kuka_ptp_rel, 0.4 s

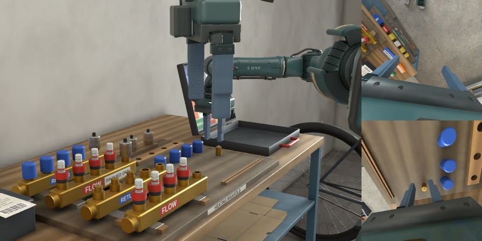R joints 117 110 -116 107 -98 91 -46, 276 -552 87, 1 0 -100, 71 -70 0, 34. L joints 134 33 -119 74 -55 98 -146, 504 230 362, 0 0 -100, 0 100 0, 110. Torso joints 422. Base. Camera 660 817 480, -20 -95 -24, -98 20 0

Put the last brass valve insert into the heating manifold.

R: PTP_REL {A1 -1.49, A2 3.22, A3 1.42, A4 -1.94, A5 -0.92, A6 -0.57, A7 -5.08}
L: PTP_REL {A1 0.04, A2 0.00, A3 0.01, A4 0.05, A5 0.01, A6 0.00, A7 0.05}
